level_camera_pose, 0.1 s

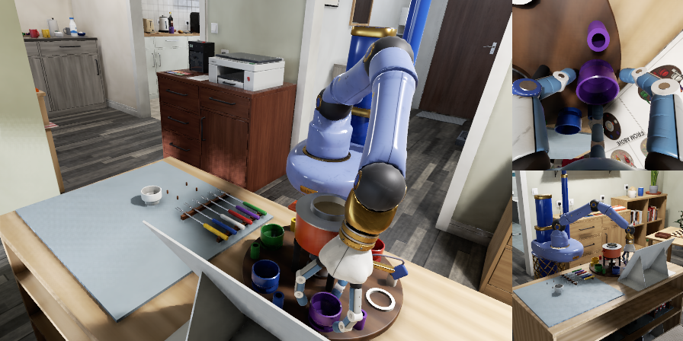R 155 476 430, -19 98 -3, -62 -15 -77, 67, tips 0 -41 146, 36 21 146, -36 21 147. Base. Camera 531, 2 44 90, 100 -6 0
R539619358481598497438485423067t500500500i500500500m500500500 B500500500

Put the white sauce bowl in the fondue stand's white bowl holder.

R539616358481598496438485423067t500500501
